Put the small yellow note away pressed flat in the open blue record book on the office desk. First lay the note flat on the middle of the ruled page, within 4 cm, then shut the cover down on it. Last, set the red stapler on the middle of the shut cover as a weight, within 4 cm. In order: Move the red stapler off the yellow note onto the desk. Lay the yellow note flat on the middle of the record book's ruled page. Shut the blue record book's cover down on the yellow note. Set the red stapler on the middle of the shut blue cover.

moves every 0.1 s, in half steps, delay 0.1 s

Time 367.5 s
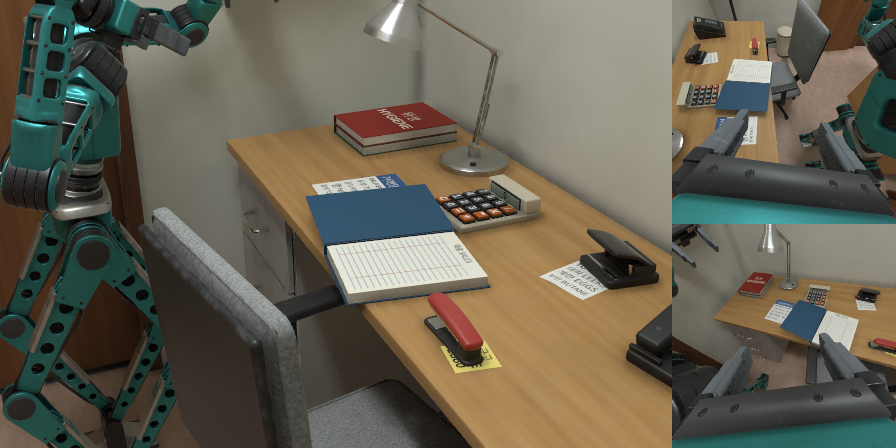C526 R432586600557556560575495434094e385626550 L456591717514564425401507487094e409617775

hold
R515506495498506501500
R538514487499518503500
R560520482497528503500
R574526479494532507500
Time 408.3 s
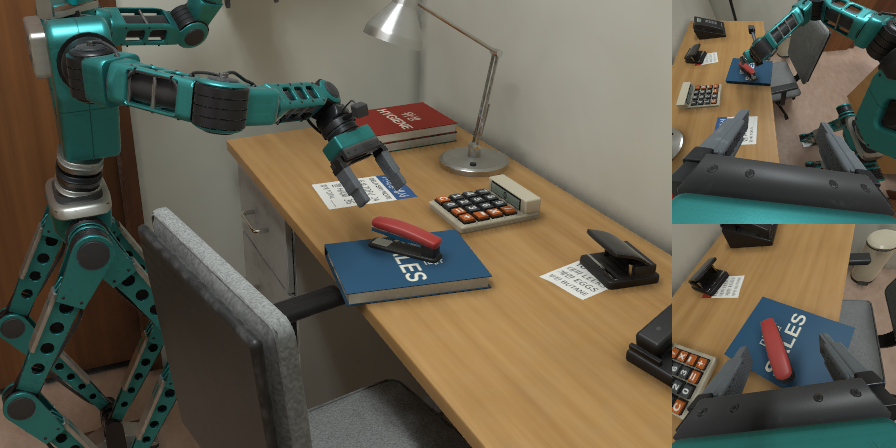C526 R522661613553569451432500427094e455606579 L456591717514564425401507487094e409617774

hold
hold
hold
hold
hold
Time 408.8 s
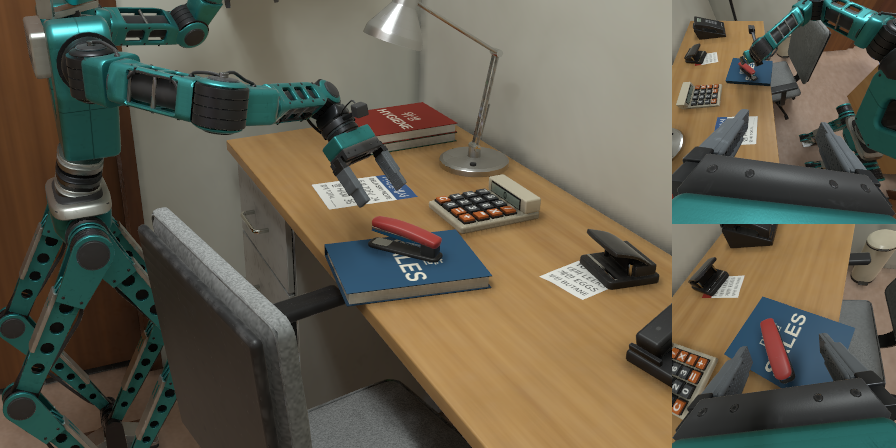C526 R522661613553569451432500427094e455606579 L456591717514564425401507487094e409617774

hold
hold
hold
hold
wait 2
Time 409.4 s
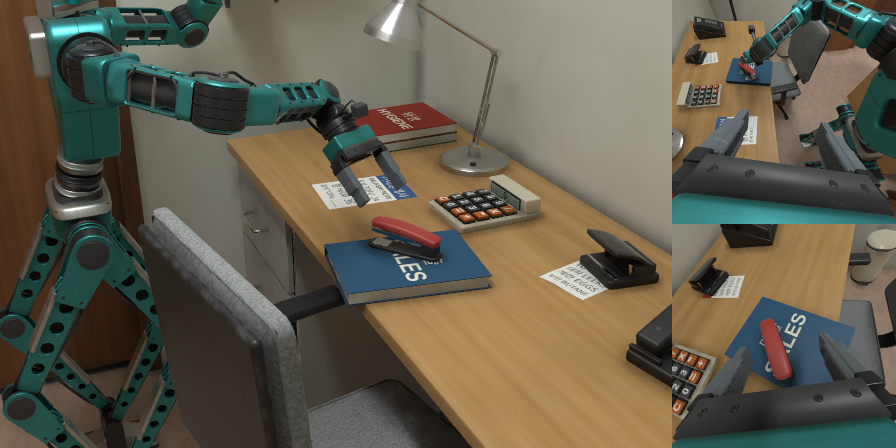C526 R522661613553569451432500427094e455606579 L456591717514564425401507487094e409617774

hold
hold
hold
hold
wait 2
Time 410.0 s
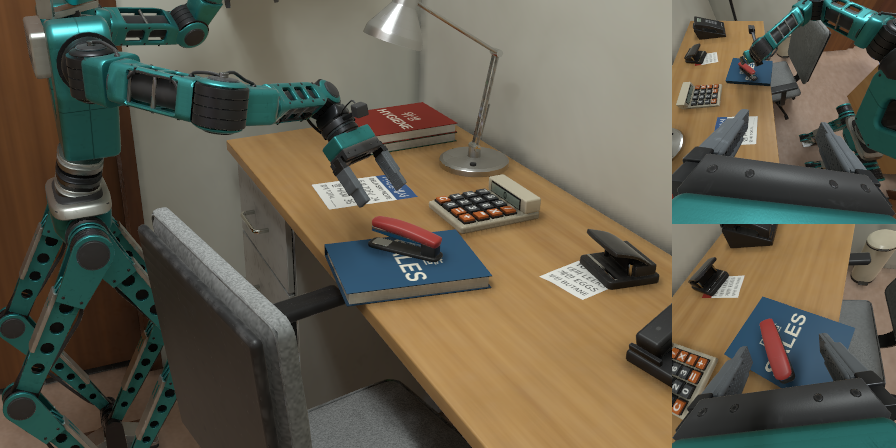C526 R522661613553569451432500427094e455606579 L456591717514564425401507487094e409617774

hold
hold
hold
hold
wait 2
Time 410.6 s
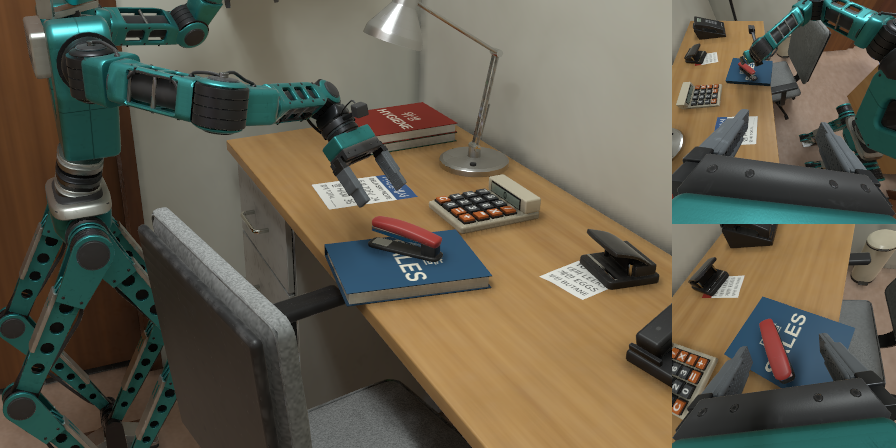C526 R522661613553569451432500427094e455606579 L456591717514564425401507487094e409617774

hold
hold
hold
hold
hold
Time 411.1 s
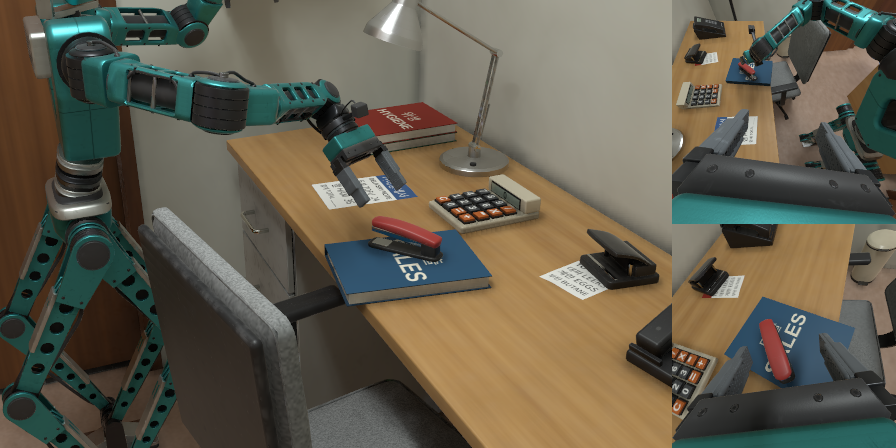C526 R522661613553569451432500427094e455606579 L456591717514564425401507487094e409617774

hold
hold
hold
hold
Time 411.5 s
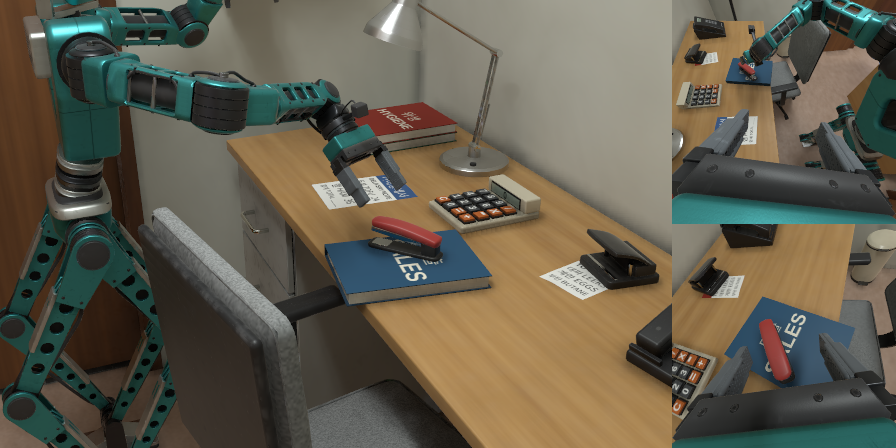C526 R522661613553569451432500427094e455606579 L456591717514564425401507487094e409617774

hold
hold
hold
hold
hold
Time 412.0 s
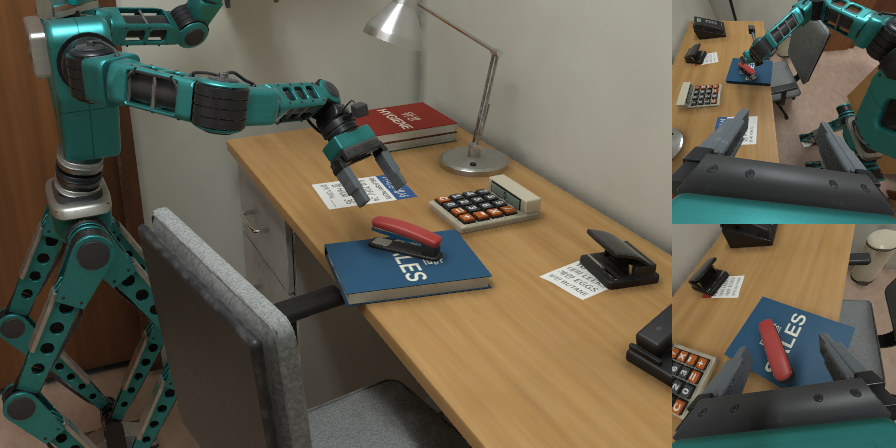C526 R522661613553569451432500427094e455606579 L456591717514564425401507487094e409617774

done
